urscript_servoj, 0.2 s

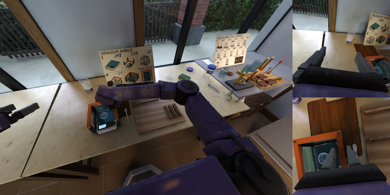R joints 89 9 90 90 32 102 49, 531 69 98, 43 3 -90, 4 -100 -1, 36. L joints 154 -1 -46 122 130 -74 70, 523 442 230, 88 -19 -42, -21 -98 1, 94. Torso joints 637. Base. Head -16 49. Camera 125 -21 590, 63 -18 -75, -28 -96 0
servoj([1.5505, 0.1592, 1.5739, 1.5765, 0.5593, 1.7787, 0.8522]) # right
rq_move(157) # right
servoj([2.6873, -0.0094, -0.7998, 2.1212, 2.2665, -1.2889, 1.2151]) # left
rq_move(0) # left
set_torso([0.637])
set_base([0.000, 0.000, 0.0000])
set_head([-0.2793, 0.8548])

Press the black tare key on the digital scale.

servoj([1.5766, 0.1682, 1.5829, 1.6088, 0.5703, 1.8082, 0.8543]) # right
rq_move(179) # right
servoj([2.6880, -0.0096, -0.8002, 2.1221, 2.2665, -1.2894, 1.2148]) # left
set_base([0.000, 0.000, -0.0001])
set_head([-0.2766, 0.8529])
